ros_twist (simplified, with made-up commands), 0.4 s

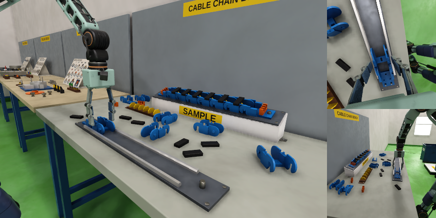R 368 -269 61, 0 0 -100, -99 13 0, 69. Base. Camera -30 -858 282, 78 57 -26, 60 -80 2

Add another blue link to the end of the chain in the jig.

twist: {linear: {x: -0.001, y: 0.000, z: 0.057}, angular: {x: 0.00, y: 0.00, z: 0.00}}
gripper: {position: 0.069}
cmd_vel: {linear: {x: 0.000, y: 0.000}, angular: {z: 0.000}}
